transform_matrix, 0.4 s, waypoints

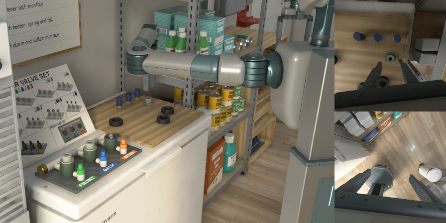R 504 -141 1161, 0 0 -100, 0 -100 0, 128. L 601 515 947, -1 0 -100, 82 -57 -1, 54. Base. Camera -1382 915 1691, 89 -22 -40, -23 -97 4
right matrix: 1.000 -0.001 -0.002 0.504 -0.001 -1.000 -0.001 -0.141 -0.002 0.001 -1.000 1.161; gripper: 0.128
left matrix: 0.574 0.819 -0.007 0.601 0.819 -0.574 0.002 0.515 -0.002 -0.006 -1.000 0.947; gripper: 0.054
base: 0.000 0.000 0.000

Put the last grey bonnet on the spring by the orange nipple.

right matrix: 1.000 -0.001 -0.003 0.504 -0.001 -1.000 0.000 -0.140 -0.003 0.000 -1.000 1.162
left matrix: 0.574 0.819 0.000 0.601 0.819 -0.574 0.001 0.515 0.001 -0.001 -1.000 0.884
